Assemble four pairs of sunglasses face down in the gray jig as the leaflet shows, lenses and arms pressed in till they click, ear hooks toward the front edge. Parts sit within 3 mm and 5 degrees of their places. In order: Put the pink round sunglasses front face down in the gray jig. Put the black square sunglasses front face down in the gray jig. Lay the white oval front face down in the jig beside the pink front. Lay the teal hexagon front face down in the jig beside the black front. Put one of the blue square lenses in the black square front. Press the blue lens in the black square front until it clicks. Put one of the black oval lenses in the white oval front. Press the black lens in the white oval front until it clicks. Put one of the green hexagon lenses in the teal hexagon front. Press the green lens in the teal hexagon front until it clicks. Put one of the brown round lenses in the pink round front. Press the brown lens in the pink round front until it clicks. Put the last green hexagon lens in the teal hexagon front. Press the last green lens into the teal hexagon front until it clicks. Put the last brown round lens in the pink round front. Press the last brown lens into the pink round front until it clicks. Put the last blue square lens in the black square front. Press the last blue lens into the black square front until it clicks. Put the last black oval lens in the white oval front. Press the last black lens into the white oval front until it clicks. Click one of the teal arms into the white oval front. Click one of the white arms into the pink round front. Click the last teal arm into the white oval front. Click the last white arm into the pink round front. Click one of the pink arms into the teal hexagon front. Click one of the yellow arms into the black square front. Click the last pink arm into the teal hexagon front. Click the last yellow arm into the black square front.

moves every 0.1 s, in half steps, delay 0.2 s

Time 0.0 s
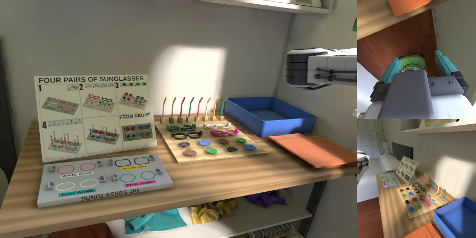C522 R668575439500600500598500522094e588527422

hold
B501501500
B505503500
B509505500
B513508500
B518511500
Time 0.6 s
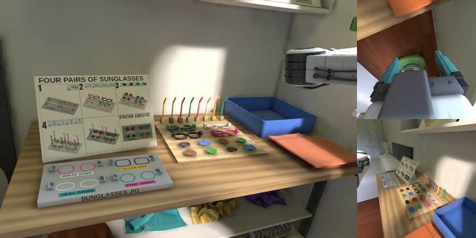C522 R666575441500600500598500522094e586527424

B522514500
B525516500
B529517500
R500500500 B532519500
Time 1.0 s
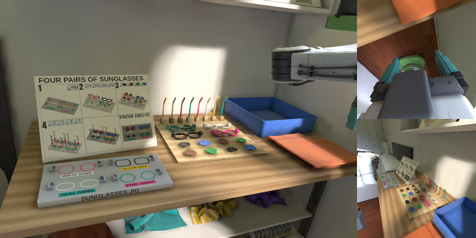C522 R658575449500600500598500522094e578527432

B534521500
B535522500
B537523500
B538523500
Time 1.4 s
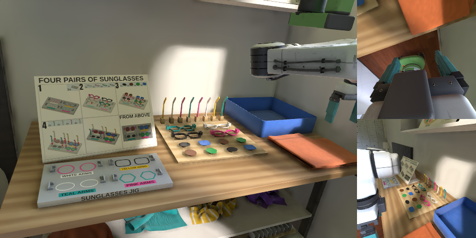C522 R646575462500600500598500522094e566527445

B537523500
B537523501
B536522501
B534521500
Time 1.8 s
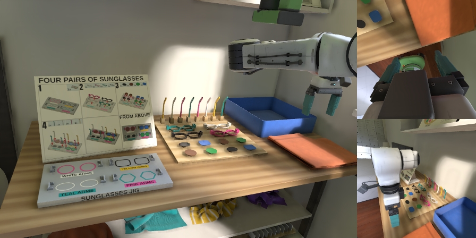C522 R632575476500600500598500522094e552527459

B532519500
B529518500
B526516500
B523514500
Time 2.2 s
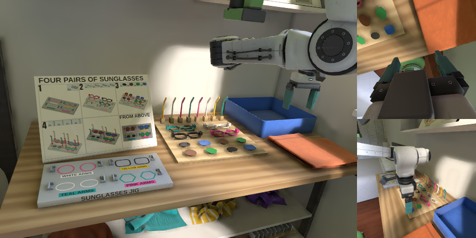C522 R620575488500600500598500522094e540527471

B519511500
B514508500
B509506500
B505504500
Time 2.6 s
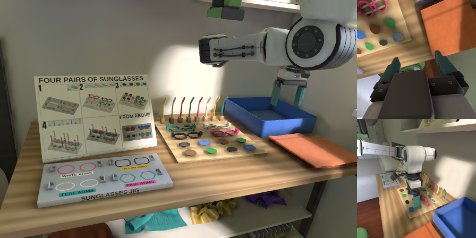C522 R613575495500600500598500522094e533527478

hold
hold
hold
R493504505500506500460
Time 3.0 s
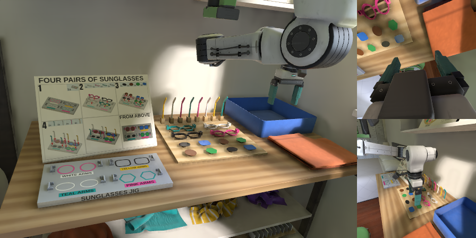C522 R612575496500600500598500522094e532527479

R485510510500514500460
R474516515500524500460
R468518518500530500500
R462520522500534500500
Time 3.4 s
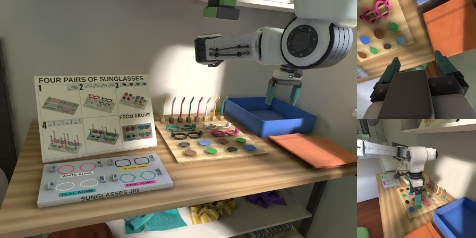C522 R609577498500600500599500512094e530528477

R463522524500536500464
R461524525500536500500
R460524523500536500500
R460524523502536500500e478496482
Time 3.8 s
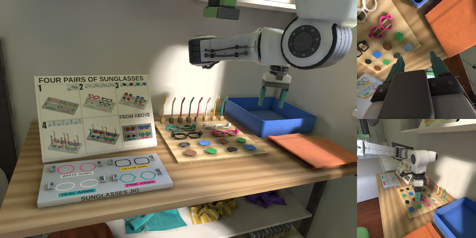C522 R601582504500600499599500485061e524529473

R461524525502536500500
R461522525500536500500
R460524523500536500500
R462524522500536500500
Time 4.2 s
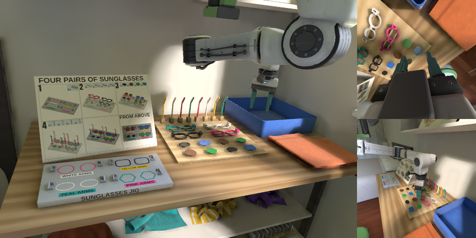C522 R592587509500600500591500459052e520529470

R461522525500536500500
R463522524500536500500
R462524522502536502500
R460524523502536502500e489496491
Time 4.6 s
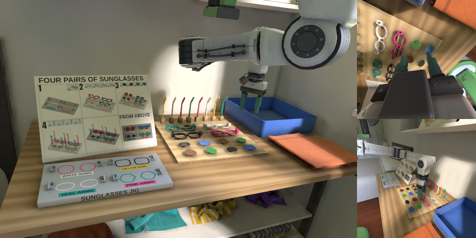C522 R584592514500600499577499436052e517530467

R461524525500536500500e491496493
R461522525500536500500
R461524525500536500500
R460536523500536500500
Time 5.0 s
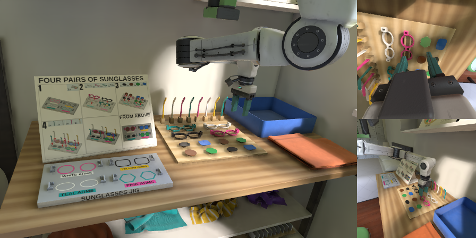C522 R576598520500600500557500418052e515530465

R464550522500534500500
R476562515502524500500
R487566508502514500500e508528497
R494552503
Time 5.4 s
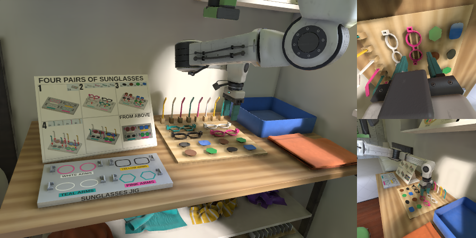C522 R568608525500600500536500407052e515534463

R498530502
R500514500
R500506500
R500502500
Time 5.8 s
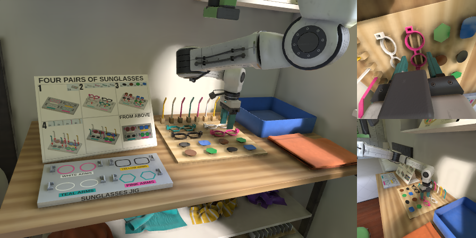C522 R567616525500600500533500406052e516538463

hold
hold
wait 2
R502516498500502500500
R504534498
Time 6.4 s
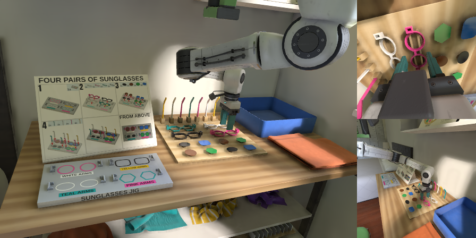C522 R567617525500600500533500406052e516538463

R504540498
R500534500
R500520500
hold
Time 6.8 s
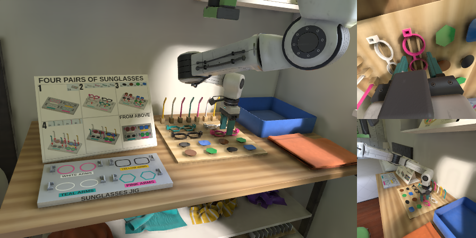C522 R568624525500600500533500406052e518543463

hold
hold
R500498500500500502483
hold
hold
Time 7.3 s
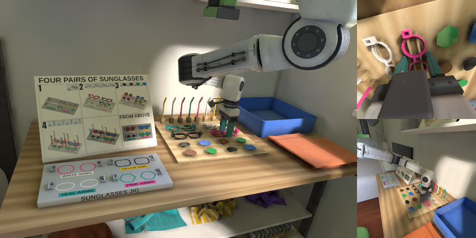C522 R568625525500600500533500405052e519543463

hold
hold
hold
hold
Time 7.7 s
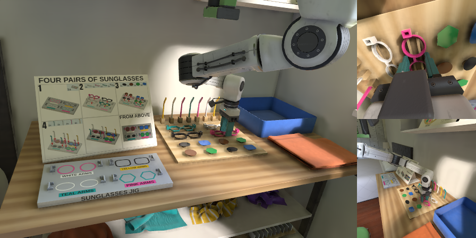C522 R568625525499600500533500405039e519543463

R500500500500500498495
R500490498
R500470498500500500500
R486454487e477470491
R466448466e456466471
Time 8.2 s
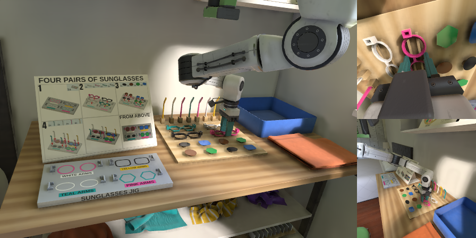C522 R568624525500600500533500405038e518542463

R445460444e441474444
R433480429e437486425
R429494424e440488418
R427500422
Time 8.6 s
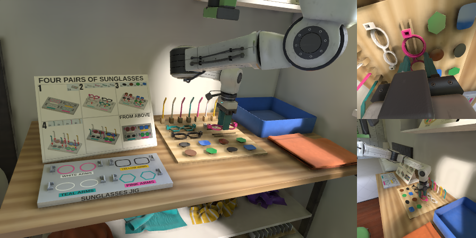C522 R559615516500600501533501405038e506536452

R425500422
R425500422
R427500422498498500500
R427500424e467480405
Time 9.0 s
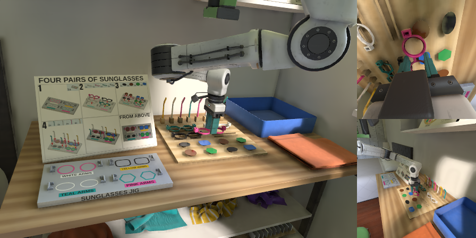C522 R543614500500600500533501405038e494534432

R425500424e473478404
R425498424e479478402
R423498426e485480403
R419500431e491480408
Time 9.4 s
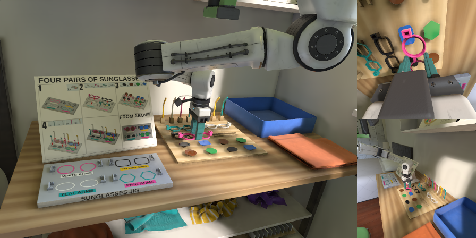C522 R526615483500600500533500406038e488530411

R414500437e496480414
R409498444500498500500e501484425
R407500446e504486433
R405500449e505484441
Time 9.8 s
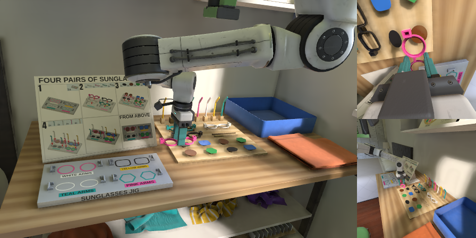C522 R508614469500600500534500406038e487526393

R404500451
R404500453
R404500453
R406500451
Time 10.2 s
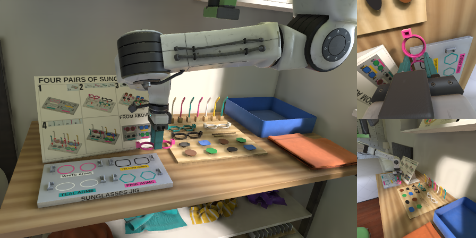C522 R487614458500600500534500406038e488524381

R406500451e505496477
R406498453e504496483
R404498453500498500500e503504492
R406500451e502508498
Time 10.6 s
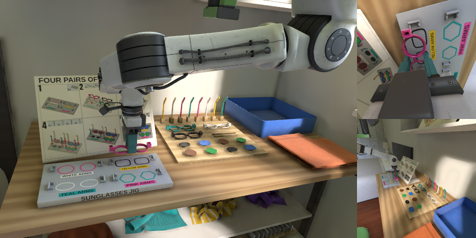C522 R466615448500600500534500406038e489524376

R406500451e500512504
R406500451e499512510
R414508456e498514518
R427522464e497520529
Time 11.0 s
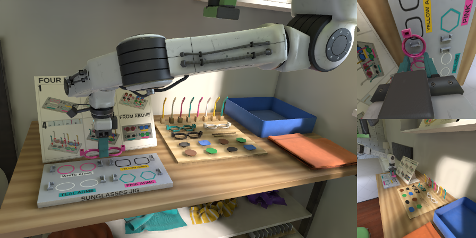C522 R445615438501600500535499406038e490527376

R453530477500498502500
R479526490
R496520498
R500512502
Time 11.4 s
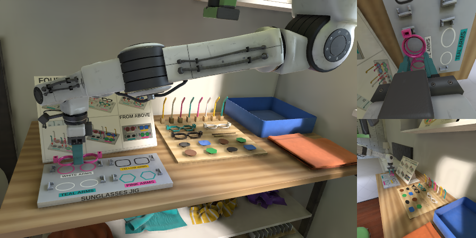C522 R431619431501600500536500407038e489531381

hold
hold
hold
hold
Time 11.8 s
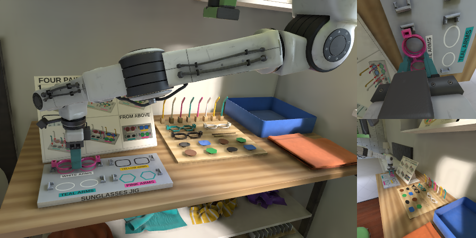C522 R431621432500600500536500407038e490532382

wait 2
R502508498
R502514498
R502516498
R500512500500500502500
R500506500
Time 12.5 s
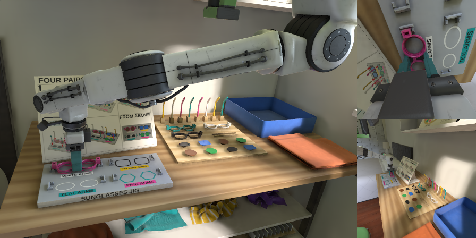C522 R431624431500600500536500407038e490534382

hold
hold
R500500500500500500519
hold
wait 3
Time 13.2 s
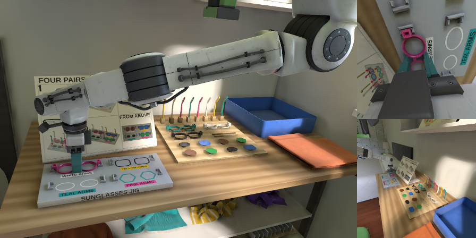C522 R431625431500600500536500407038e490534382

hold
hold
hold
R500488500
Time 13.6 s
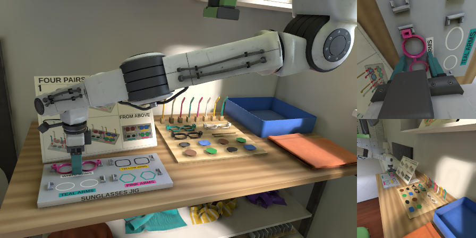C522 R431625431499600500536500407057e490534382

R500468500
R517452508
R549452524
R575464538e501466470
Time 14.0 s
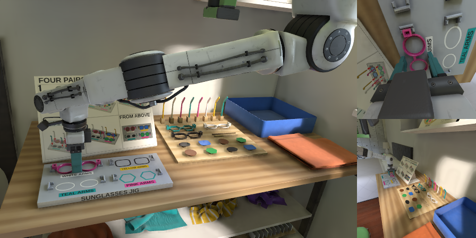C522 R432620432499600500536500407057e490531380

R592482546500502498500e501472478
R598496549e501482488
R601500551e500488496
R603500551e497492506
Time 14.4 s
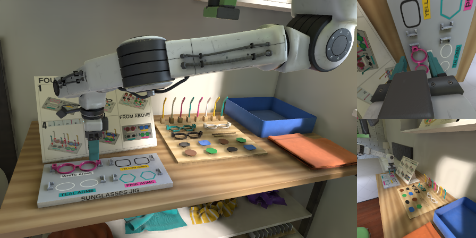C522 R449614440499600500535500406057e490525374

R603500551e495494513
R601500551
R599498551500502500500
R601500551
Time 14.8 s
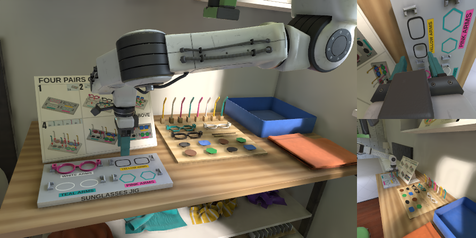C522 R471614450499600500535500406057e489523377

R601500551e491504543
R601500551e490502553
R599498551
R595498557
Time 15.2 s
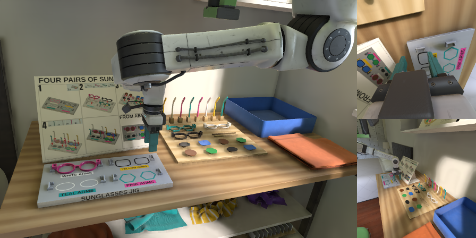C522 R493614461499600500534501406057e487524386

R588498566500502498500
R572500580
R551500595e506514606
R536500605
